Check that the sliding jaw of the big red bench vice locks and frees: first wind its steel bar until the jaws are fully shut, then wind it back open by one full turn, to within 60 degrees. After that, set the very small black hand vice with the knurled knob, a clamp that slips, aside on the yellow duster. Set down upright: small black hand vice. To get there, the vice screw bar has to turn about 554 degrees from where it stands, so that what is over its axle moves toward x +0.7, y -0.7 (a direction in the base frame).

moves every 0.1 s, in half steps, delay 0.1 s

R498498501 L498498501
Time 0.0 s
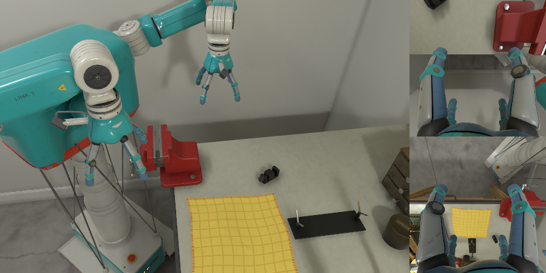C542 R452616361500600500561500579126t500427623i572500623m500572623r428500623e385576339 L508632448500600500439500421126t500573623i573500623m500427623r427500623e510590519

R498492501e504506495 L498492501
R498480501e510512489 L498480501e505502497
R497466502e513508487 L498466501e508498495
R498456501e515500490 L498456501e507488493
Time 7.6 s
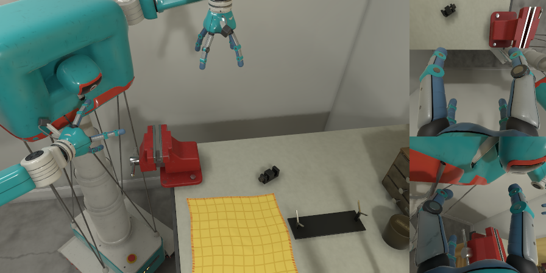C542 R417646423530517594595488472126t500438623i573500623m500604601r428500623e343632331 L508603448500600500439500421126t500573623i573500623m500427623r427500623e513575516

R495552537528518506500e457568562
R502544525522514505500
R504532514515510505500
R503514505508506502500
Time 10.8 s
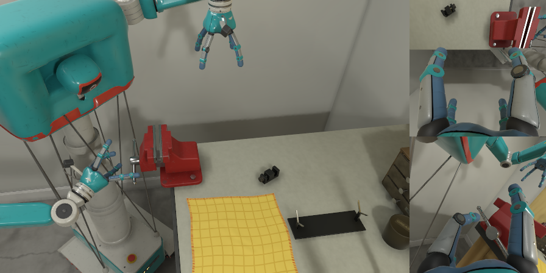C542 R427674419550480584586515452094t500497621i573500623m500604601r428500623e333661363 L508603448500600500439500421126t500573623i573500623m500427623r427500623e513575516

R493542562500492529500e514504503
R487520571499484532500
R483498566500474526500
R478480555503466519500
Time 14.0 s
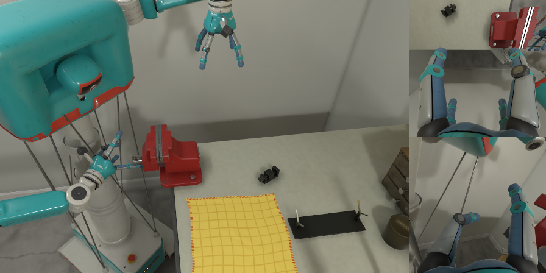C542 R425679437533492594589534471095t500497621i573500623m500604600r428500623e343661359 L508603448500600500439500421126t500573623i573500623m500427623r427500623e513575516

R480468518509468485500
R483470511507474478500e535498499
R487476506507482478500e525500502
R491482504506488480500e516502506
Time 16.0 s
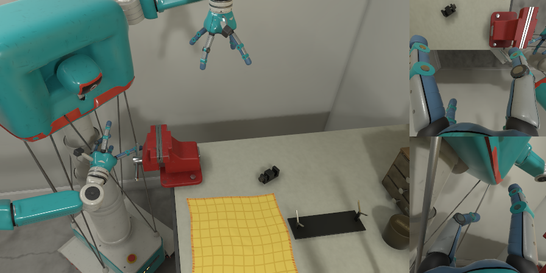C542 R420672439509477597598521496095t500496621i573500623m500605599r428500623e352661360 L508603448500600500439500421126t500573623i595500609m500427623r405500609e513575516

R502500506489502502500 Lt500488500m500512500
R505512504488508510500 Lm500512500
R510526501485516517500 Lt500490500m500511500
R513536494486524519500 Lt500493500m500511500
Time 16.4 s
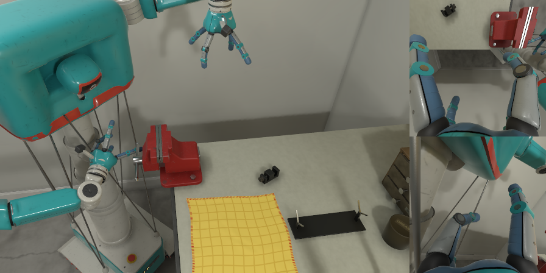C542 R421673440515483597595529491094t500496621i573500623m500604600r428500623e352660359 L508603448500600500439500421110t500562623i596500609m500439624r404500609e513574516

R516534487489532517500 Lt500494500m500511500
R516532477493536507500 Lt500495500m500511500
R517528467495536496500 Lt500494500m500511500
R515520454498534487500 Lt500493500m500511500
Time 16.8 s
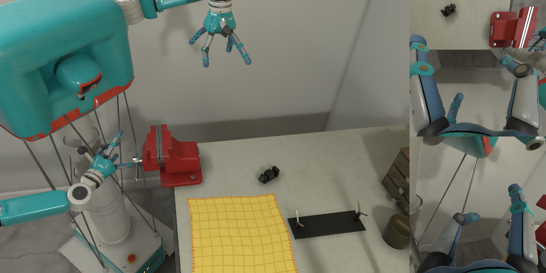C542 R426680436538491592588535467094t500496621i573500623m500604600r428500623e344661360 L508603448500600500439500421091t500554623i596500609m500451623r404500609e513575516

R513508444500528478500 Lt500492500m500512500
R509484437500516474500e479502509 Lt500492500m500512500
R506460439501506473500e492492488 Lt500492500m500512500
R501450454501502480500 Lt500493500m500506500
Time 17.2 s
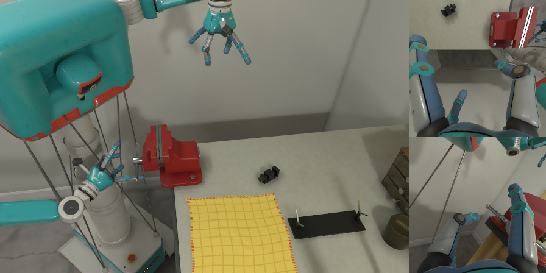C542 R429679423551484585586521453094t500496621i573500623m500604600r428500623e336663365 L508603448500600500439500421068t500545623i596500609m500464624r404500609e513575516

R498446475501500487500 Lt500488500m500506500
R497436499502500489500 Lt500488500
R497426517502500484500 Lt500497499m500506498
R492430539500500478500 Lt500490497i498500502m500517494r502500502
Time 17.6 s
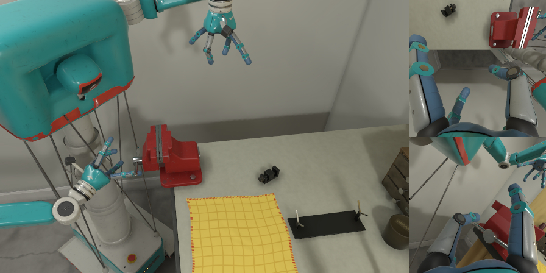C542 R429667419549477584587514453094t500496621i573500623m500604600r428500623e334661362 L508603448500600500439500421049t500533624i596500609m500470624r404500609e513575516

R488448558500496474500e504512521 Lt500497499i501500500m500504499r499500500
R480472568500488471500e519518526 Lt500489498i497500502m500510497r503500502
R476494566500476471500 Lt500500502i501500499m500491503r499500499
R474512555499468479500 Lt500501501
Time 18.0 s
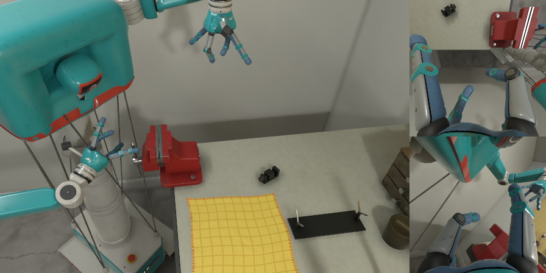C542 R426659430540468586590499457095t500496621i573500623m500604600r428500623e335663365 L508603448500600500439500421032t500526622i594500610m500480621r406500610e513575516

R476524544495462489500 Li502500498r498500498
R477530531494462502500 Lm500496501
R481532522492462513500 Li502500498r498500498
R485532514489468524500 Li502500498r498500498
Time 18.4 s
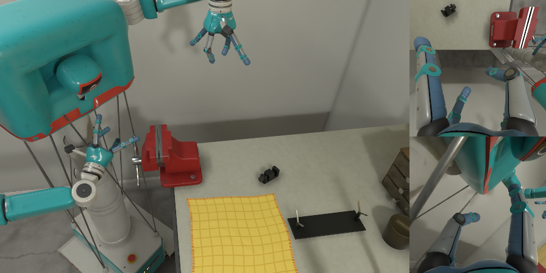C542 R421663437519467593597492478095t500496621i573500623m500604600r428500623e344664366 L508603448500600500439500421043t500528623i593500612m500472623r407500612e513575516

R491532508489476531500 L500498500
R496530505488486536500 L511508488497490499500i502500498r498500498e499496496
R501528504488494536500 L525518472497480499500i502500498r498500498e498486489
R506530501488506536500 L537528457497472499500i502500498r498500498e499484479
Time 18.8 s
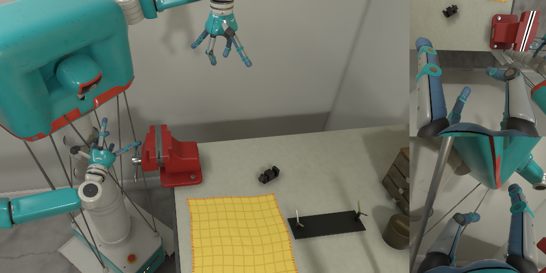C542 R419670439508478597599514495094t500496621i573500623m500604600r428500623e351662361 L510605446500600499443499418043t500528623i591500613m500472623r409500613e513574515

R511532498490516535500 L544538447494466499500e501498468
R513534491491526530500 L546546446493464497500
R516536485493532522500 L545548449493464497500
R517534475493536512500e454502511 L544552450493464497500
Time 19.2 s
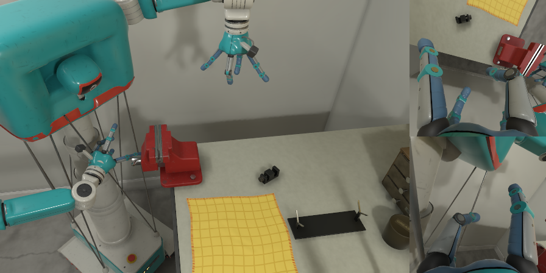C542 R422676439525488596592533480092t500496621i573500623m500601603r428500623e347661359 L520614435501600496465497406043t500528623i590500614m500472623r410500614e514574509

R518532465494538502500e450504518 L542554451494464499500
R518524447498536489500e451508527 L540558452494462499500
R517512434499532479500e458510530 L539558453493462497500
R512488427500522474500e469502515 L537562454493464497500
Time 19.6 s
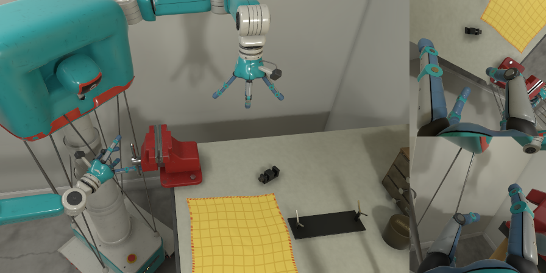C542 R426681433544489589587532461088t500497621i573500623m500598607r428500623e338662363 L528625426503600493489494401043t500528623i590500614m500472623r410500614e514580500

R508466428500512474500e483494496 L537562454493464497500
R505452442500506478500e490490485 L537564457493464497500
R499450462499504484500e488488482 L534568461494464499500
R481472479 L531568463494462499500
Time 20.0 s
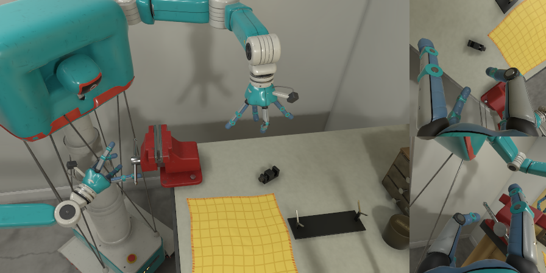C542 R427675419549480585587518454091t500497621i573500623m500601604r428500623e334662363 L538641415507599490520489403043t500528623i590500614m500472623r410500614e513587491

R461500480 L529570467493462497500
R443520468 L522570471493466497500
R438526452 L518568476493468497500
R451526446e463492510 L512556485496474498500
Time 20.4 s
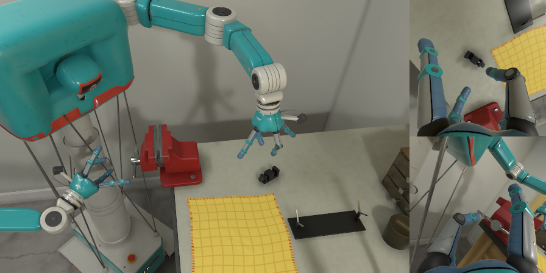C542 R419675413549479584587515453094t500497621i573500623m500604600r428500623e327659362 L544657409511599489545485412043t500528623i590500614m500472623r410500614e510596482

R467518450 L506540494497480499500
R484508472 L502520499497490499500
R495502492
hold
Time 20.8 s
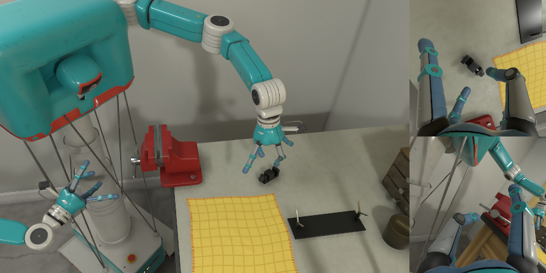C542 R413679405549479584587515453094t500497621i573500623m500604600r428500623e322657362 L545665407513599488555483418043t500528623i590500614m500472623r410500614e508601478

hold
hold
hold
L498494501
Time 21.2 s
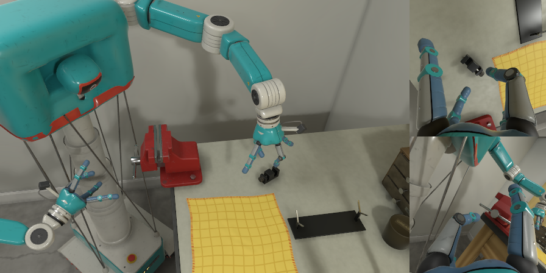C542 R413679405549479584587515453094t500497621i573500623m500604600r428500623e322657362 L545665407513599488555483418043t500528623i590500614m500472623r410500614e508601478

R500498500
hold
L498496501
hold
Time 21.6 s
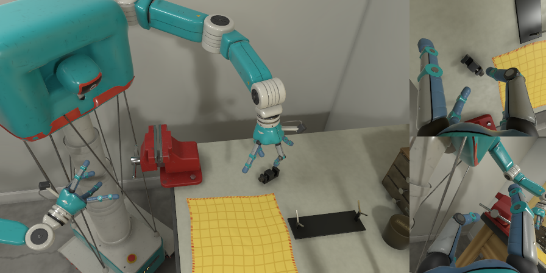C542 R413679405549479584587515453094t500497621i573500623m500604600r428500623e322657362 L545665407513599488555483418043t500528623i590500614m500472623r410500614e509601478

hold
L508514505
L516532506
L513546506
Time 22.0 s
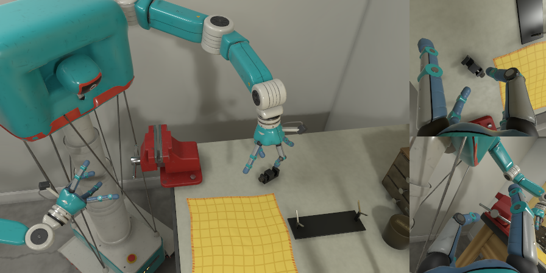C542 R413679405549479584587515453094t500497621i573500623m500604600r428500623e322657362 L546667408513599488555483418043t500528623i590500614m500472623r410500614e508601478

L509550503
L503544501
L501532502
L500524500
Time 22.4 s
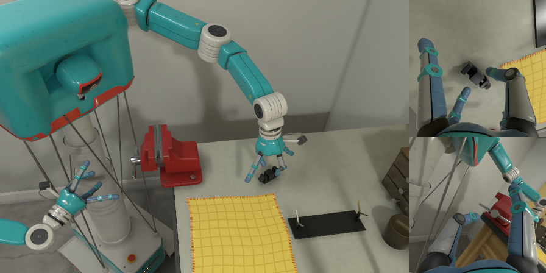C542 R413679405549479584587515453094t500497621i573500623m500604600r428500623e322657362 L548677408512599488555483418043t500528623i590500614m500472623r410500614e506607475

L499520503
L498512501
hold
hold
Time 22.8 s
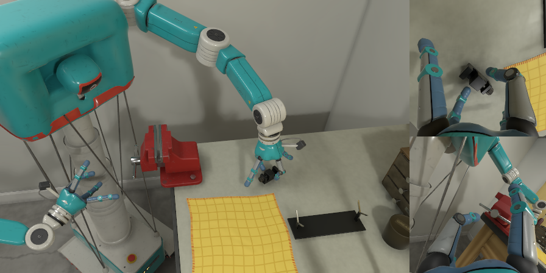C542 R413679405549479584587515453094t500497621i573500623m500604600r428500623e322657362 L548681408513599488555483418043t500528623i590500614m500472623r410500614e505610474

hold
Lt500496500i506500495m500505500r494500495
hold
Lt500496500m500505500
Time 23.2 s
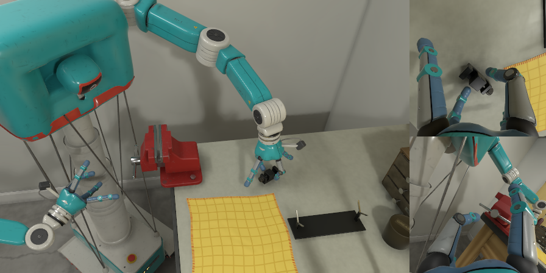C542 R413679405549479584587515453094t500497621i573500623m500604600r428500623e322657362 L548681408513599488555483418040t500527623i592500613m500473623r408500613e505610474

Lt500496500m500505500
Lt500496500m500505500
Lt500496500i501500499m500505500r499500499
Lt500496500m500505500
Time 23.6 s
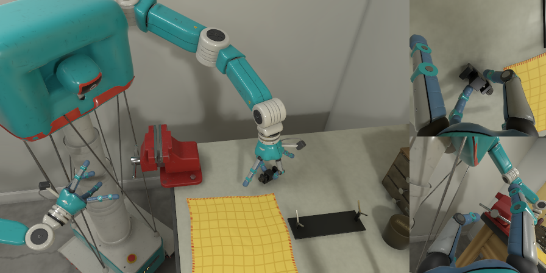C542 R413679405549479584587515453094t500497621i573500623m500604600r428500623e322657362 L548681408513599488555483418029t500522623i596500609m500479623r404500609e505610474

Lt500496500m500505500
Lt500496501m500503500
Lt500496500m500500499
Lt500499500m500504499
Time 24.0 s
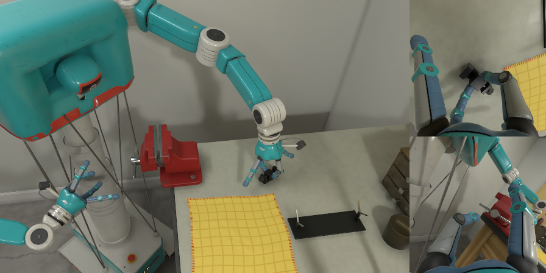C542 R413679405549479584587515453094t500497621i573500623m500604600r428500623e322657362 L548681408513599488555483418023t500518624i595500610m500482624r405500610e505610474

Lt500491494i499500500m500517491r501500500
Lt500482489i497500502m500530482r503500502
Lt500476484i495500504m500535474r505500504
L498488501t500477485i495500504r505500504
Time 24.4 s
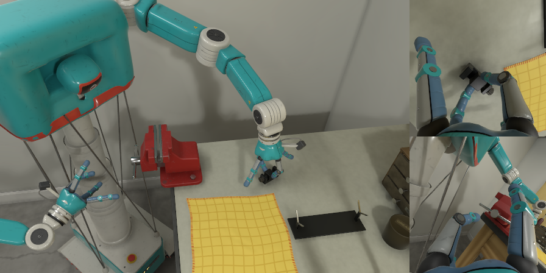C542 R413679405549479584587515453094t500497621i573500623m500604600r428500623e322657362 L548681408513599488555483418019t500516622i592500612m500484623r407500612e505610474

L497472499i496500503m500533476r504500503
L497456499
L494444499i498500501r502500501
L493442497
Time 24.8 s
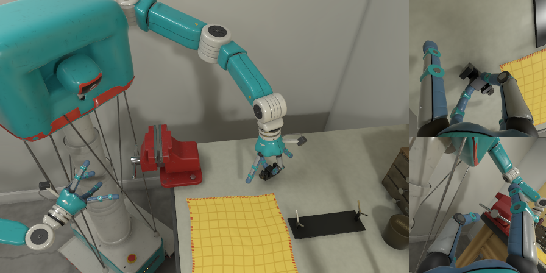C542 R413679404549479584587515453094t500497621i573500623m500604600r428500623e322657362 L548675408513599489555483418018t500516622i586500617m500484623r415500617e506607475

L491450494
L492466495
hold
hold
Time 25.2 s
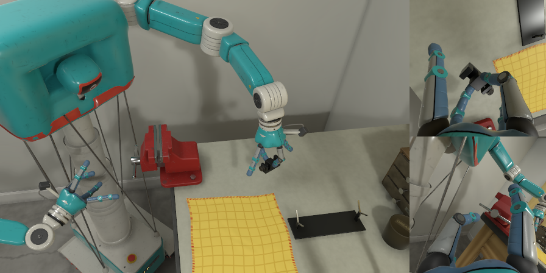C542 R413679404549479584587515453094t500497621i573500623m500604600r428500623e322657362 L547667407513598488555483418018t500516622i581500620m500484623r419500620e508602477

hold
hold
L476494485
L454490466502504499500
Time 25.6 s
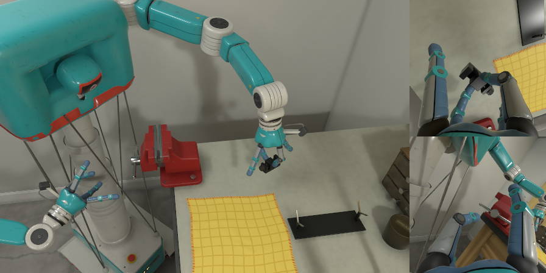C542 R413679405549479584587515453094t500497621i573500623m500604600r428500623e322657362 L546667407513599488555483418018t500516622i581500620m500484623r419500620e508602477

L433488448501508497500
R498498501 L424490442499512498500
L419496438500516500500
L419500438500518500500
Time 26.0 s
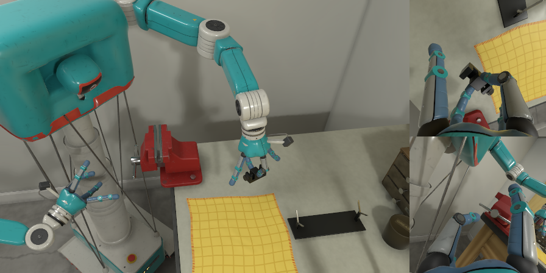C542 R413679405549479584587515453094t500497621i573500623m500604600r428500623e322657362 L532666395513598488549483414018t500516622i581500620m500484623r419500620e505601471

L418506436500516500500
L421514437500514500500
L428530444500512500500
L438542452
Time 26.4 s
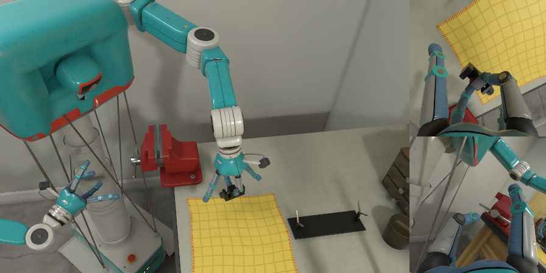C542 R413679405549479584587515453094t500497621i573500623m500604600r428500623e322657362 L515669381511599487539483409018t500516622i581500620m500484623r419500620e497603459

L458546468
L477542484498502501500
L492530495
L497518499499500498500
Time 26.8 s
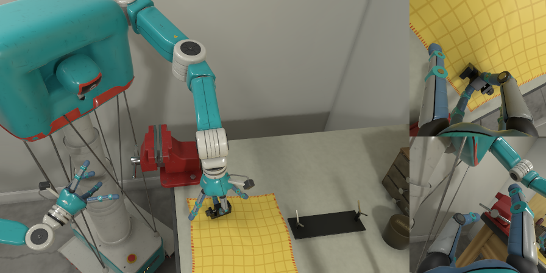C542 R413679405549479584587515453094t500497621i573500623m500604600r428500623e322657362 L508678375510599486537484408018t500516622i581500620m500484623r419500620e487608451

L497506499
hold
hold
hold
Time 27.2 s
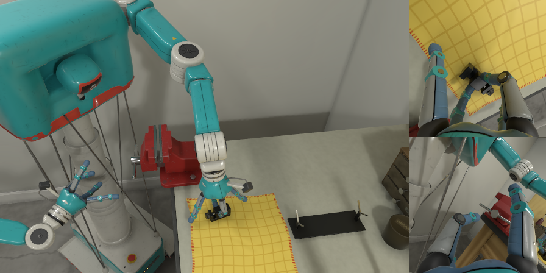C542 R413679405549479584587515453094t500497621i573500623m500604600r428500623e322657362 L507681374511598486537483409018t500516622i581500620m500485623r419500620e485610450

Lt500488494i502500499m500519490r498500499
Lt500499500i501500500m500501500r499500500
Lt500501500m500499500
Lt500502500m500497500
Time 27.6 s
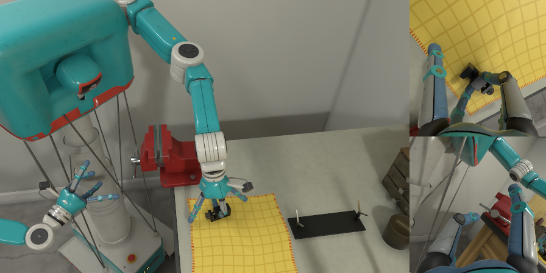C542 R413679405549479584587515453094t500497621i573500623m500604600r428500623e322657362 L507681374511598486537483409021t500518623i581500620m500484623r419500620e485610450

Lt500503499m500496500
Lt500507500i504500497m500491500r496500497
Lt500509500i509500494r491500494
Lt500505500
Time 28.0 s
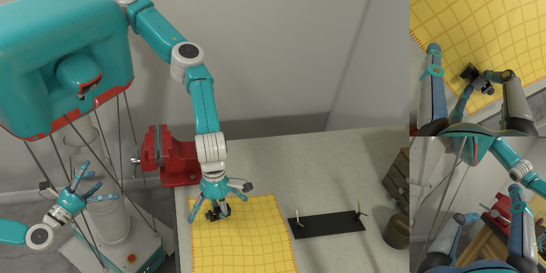C542 R413679405549479584587515453094t500497621i573500623m500604600r428500623e322657362 L507681374511598486537483409031t500523623i583500619m500478623r417500619e485610450

Lt500502500i509500493r491500493
hold
L499486503r494500495
L499466503i504500497r493500494
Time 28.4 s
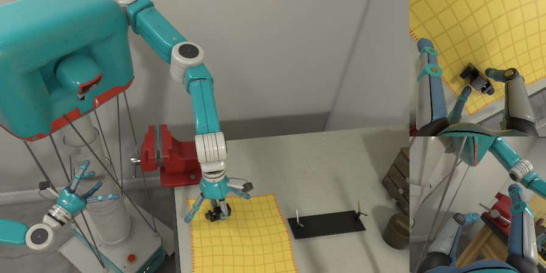C542 R413679405549479584587515453094t500497621i573500623m500604600r428500623e322657362 L507681374511598486537483409039t500526623i590500614m500474623r410500614e485610450

L496442505r494500495
L495424510i503500497
L493416519i503500497
L491416523i503500497
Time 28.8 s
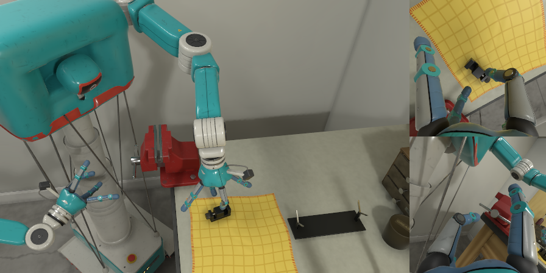C542 R413679405549479584587515453094t500497621i573500623m500604600r428500623e322657362 L507668376511598486537483409039t500526623i592500612m500474623r404500609e491604453

L490428525i503500497
L489444524501500502500
L492464517
L497484509
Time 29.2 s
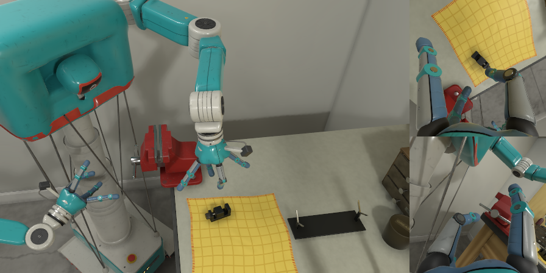C542 R413679405549479584587515453094t500497621i573500623m500604600r428500623e322657362 L505655381511598486537483409039t500526623i591500613m500474623r404500608e498596460

hold
L498498501
hold
hold
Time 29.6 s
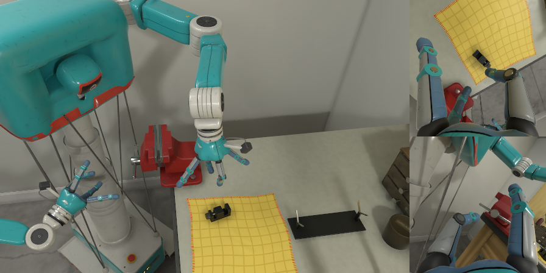C542 R413679405549479584587515453094t500497621i573500623m500604600r428500623e322657362 L505654381510598486537483409039t500526623i591500613m500474623r404500608e499595461

hold
hold
hold
hold
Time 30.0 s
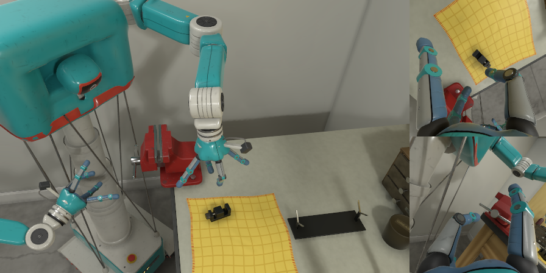C542 R413679405549479584587515453094t500497621i573500623m500604600r428500623e322657362 L505654381510598486537483409039t500526623i591500613m500474623r404500608e499595461

hold
hold
hold
hold
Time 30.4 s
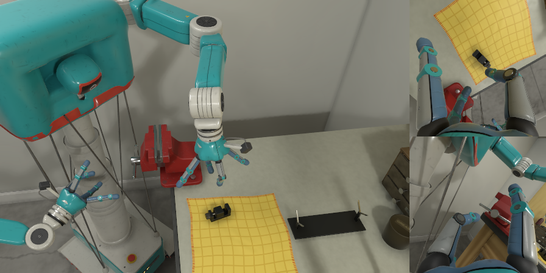C542 R413679405549479584587515453094t500497621i573500623m500604600r428500623e322657362 L505654381510598486537483409039t500526623i591500613m500474623r404500608e499595461

hold
hold
hold
hold
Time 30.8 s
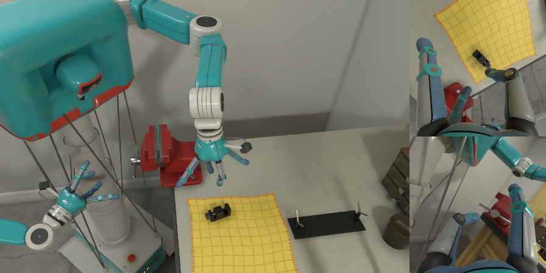C542 R413679405549479584587515453094t500497621i573500623m500604600r428500623e322657362 L505654381510598486537483409039t500526623i591500613m500474623r404500608e499595461

done
